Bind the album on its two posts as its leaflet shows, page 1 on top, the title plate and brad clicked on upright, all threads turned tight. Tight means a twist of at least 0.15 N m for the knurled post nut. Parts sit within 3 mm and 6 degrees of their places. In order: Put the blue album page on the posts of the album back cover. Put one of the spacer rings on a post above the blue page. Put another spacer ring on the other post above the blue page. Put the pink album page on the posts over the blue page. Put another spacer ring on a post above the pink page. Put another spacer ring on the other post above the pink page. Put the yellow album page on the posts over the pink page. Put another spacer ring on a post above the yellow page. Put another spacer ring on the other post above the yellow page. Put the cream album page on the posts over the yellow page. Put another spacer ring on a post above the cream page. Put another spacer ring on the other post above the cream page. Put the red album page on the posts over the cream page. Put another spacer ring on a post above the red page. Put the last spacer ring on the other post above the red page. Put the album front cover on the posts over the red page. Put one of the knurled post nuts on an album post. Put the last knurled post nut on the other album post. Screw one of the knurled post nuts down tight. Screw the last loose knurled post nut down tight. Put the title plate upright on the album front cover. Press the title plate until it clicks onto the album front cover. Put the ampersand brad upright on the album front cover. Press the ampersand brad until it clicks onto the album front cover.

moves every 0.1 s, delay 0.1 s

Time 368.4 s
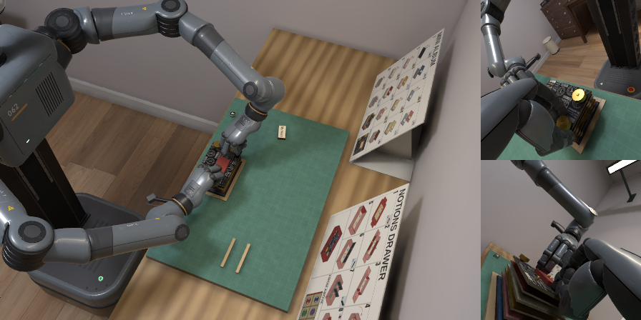C554 R486777443553559561539419544000t523544580i523537618m506544575r487541566e394722360 L498776464500600500579500561028t519475623i526430625m506431625r487459560e454708530

L501498501i500501500r500501505
L501492501t499500500r500501504
R501499503 L501487501
R498495499i501507504 L500484501r500500501
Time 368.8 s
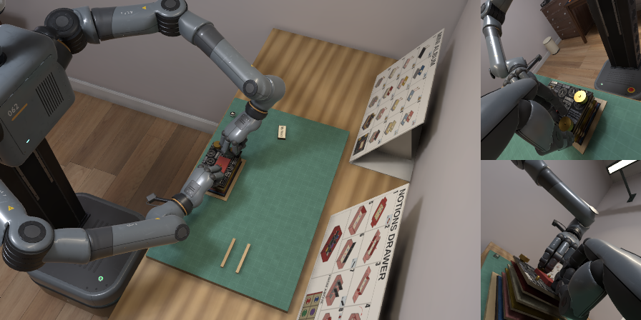C554 R486777443553559561539419544000t523544580i523537618m506544575r487541566e394722360 L499773464500600499579500561028t517476624i526431625m506431625r487460566e454707530

R491489491 L500485501r500500501
R481485479500501500500 L500491501
R473484469498504502500i500502501
R469486465495508505500i500502501 L499499498
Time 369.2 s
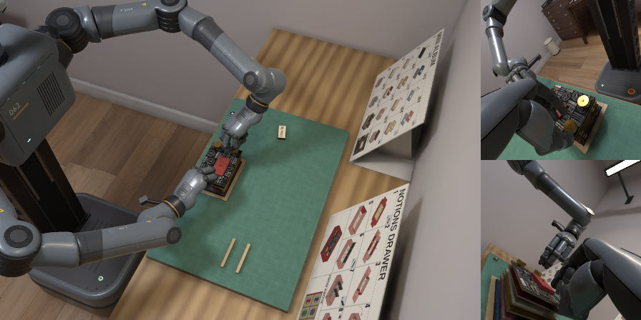C554 R480773437554560559540420545000t523544580i523544622m506544575r487541566e390718355 L499769465500600499579501561028t517476624i526431625m506431625r487460567e453705531

R469486466493511508500i500502501 L499500498
R470485469493512509500i500502501
R471484470493512509500i500499500
R473483470493513510500i500499500e448493485 Le500499500
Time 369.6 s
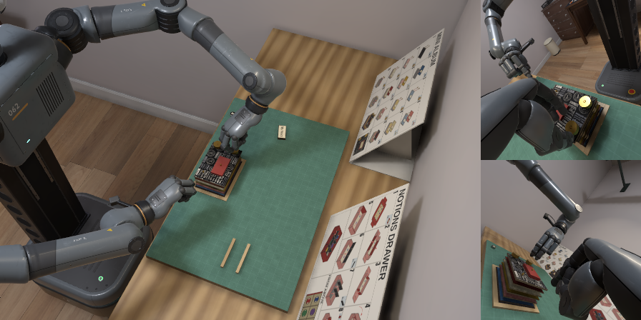C554 R467766421555571543556430544000t523544580i524548624m506544575r487541566e371709342 L499769464500600499579501561028t517476624i526431625m506431625r487460567e454705531

R474481470494513510500i500499500e447498489 L500500501
R474481470494512510500e453489494
R474480470495512510500e460473499
R476479470495513511500
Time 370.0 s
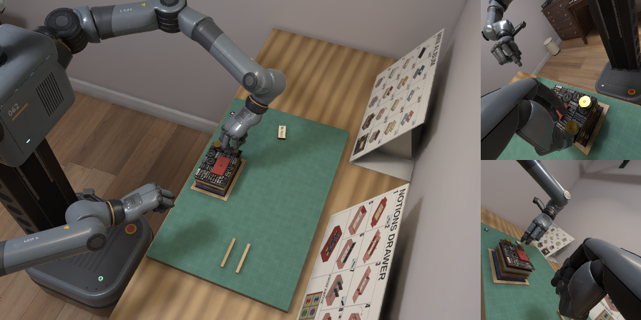C554 R455758407550583525574444537000t523544580i523547624m506544575r487541566e348706337 L499769464500600499579501561028t517476624i526431625m506431625r487460567e454705531

R477478470495513511500
R476478469496513512500
R476479469497513512500
R476479469498513511500
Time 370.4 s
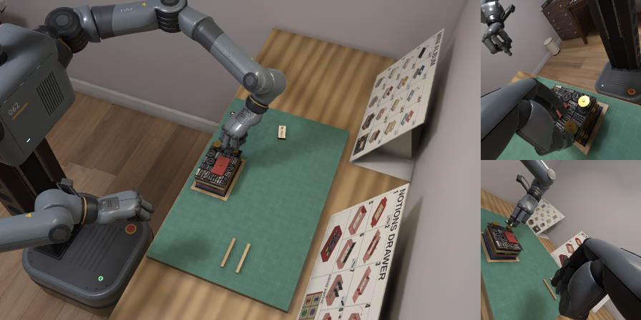C554 R444749392538592510589460524000t523544580i523547624m506544575r487541566e332691340 L499769465500600499579501561028t517476624i526431625m506431625r487460567e454704531

R476479469499513511500
R476479469499513512500
R477478468499513512500
R477478468500513512500
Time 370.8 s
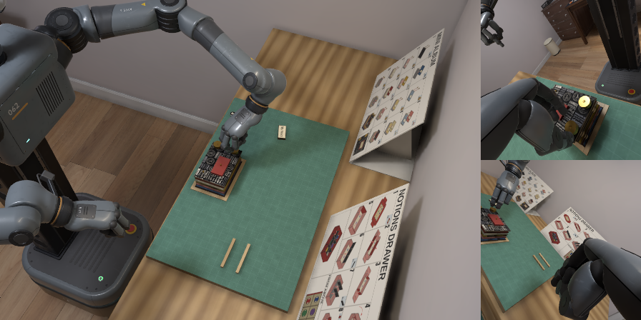C554 R434742380525597502596475508000t523544580i523547624m506544575r487541566e317682347 L499769465500600499579501561028t517476624i526431625m506431625r487460567e454704531

R477479468500512512500
R478481470501512511500
R481483473501511510500
R485486478501508508500e493500505
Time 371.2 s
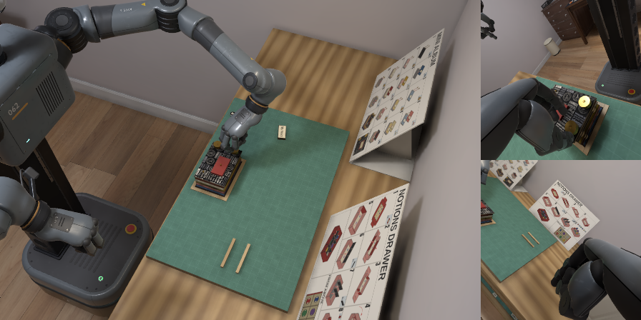C554 R422732364506600500599494486000t523544580i523547624m506544575r487541566e308678353 L499769465500600499579501561028t517476624i526431625m506431625r487460567e454704531

R490490484500505505500e495501503
R495495492e498502501
hold
hold
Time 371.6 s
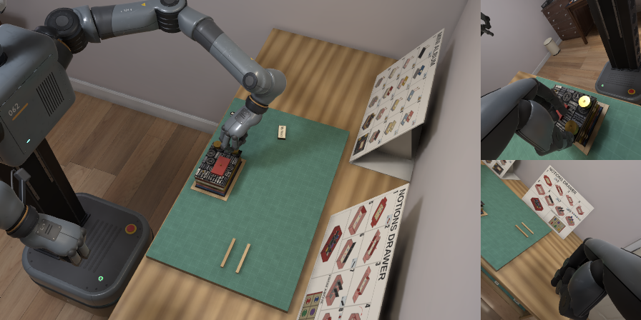C554 R418728359500600500598500480000t523544580i523547624m506544575r487541566e306679355 L499769465500600499579501561028t517476624i526431625m506431625r487460567e454705531

hold
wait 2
L499500499
L499500498
hold
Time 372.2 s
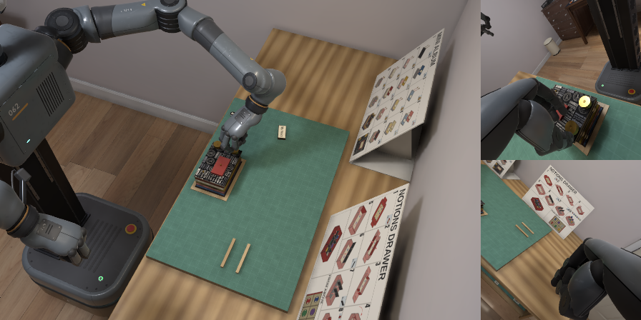C554 R418728359500600500598500480000t523544580i523547624m506544575r487541566e306679355 L498769464500600499579501561028t517476624i526431625m506431625r487460567e454705531

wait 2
Lt500502500i500497501m500502499
Lt499511502i501487503m500512492
Lt499524501i502475501m500521476
Lt500532498i503471498m500522459
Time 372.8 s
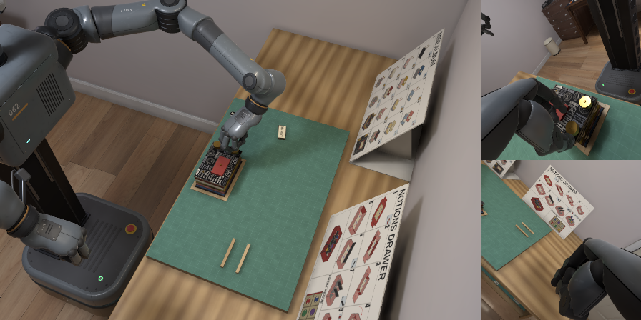C554 R418728359500600500598500480000t523544580i523547624m506544575r487541566e306679355 L498769464500600499579501561035t516482625i526422627m506439619r487460567e454705531

Lt501526497i502478497m500512463
Lm500504477
hold
Lm500500497
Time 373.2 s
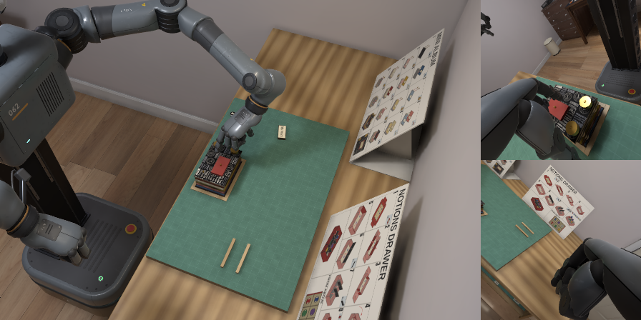C554 R418728359500600500598500480000t523544580i523547624m506544575r487541566e306679355 L498769464500600499579501561069t517511622i529396624m506456578r487460567e454705531

Li500503501
L503501503500495500500t500495501i499510501
L508502507500488500500t500489501i499515500
L512503511500481500500t500485500i499512498e495496514
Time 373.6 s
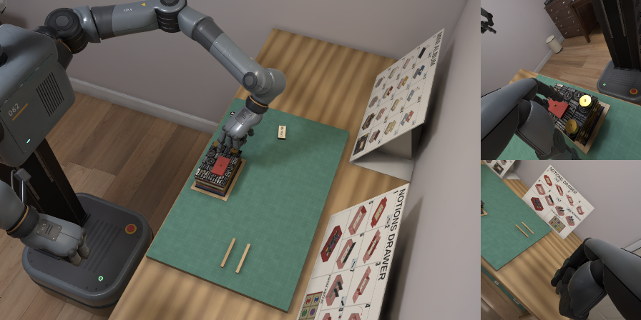C554 R418728359500600500598500480000t523544580i523547624m506544575r487541566e306679355 L499769465500600500576500565063t517509623i528403625m506456575r487460567e454705532

L514503513500474499500t500486495i499511491e494494520
L516503515500470499500t500487488i499512485e491494524
L517504515499469500500t500488486i499511487e490495523
L517504515499468500500t500489489i499509493e490495522
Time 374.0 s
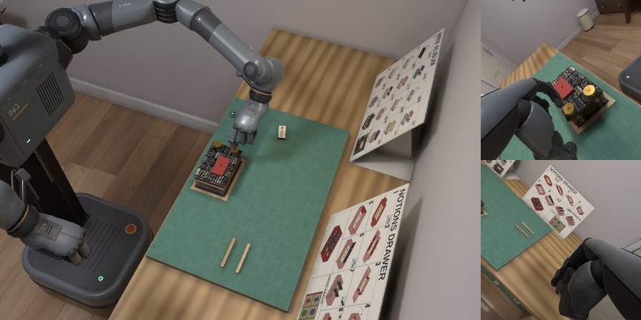C554 R418728359500600500598500480000t523544580i523547624m506544575r487541566e306679355 L506771471500600500544500590035t517490615i527421613m506456575r487460567e451703540

L517505515500468499500t500491495i500503498e489493521
L517504515500469499500t500497498i500503499e489490518
L517503515500468499500e490490516
L517504515500468500500t500496499i499505499m500500498r500500499
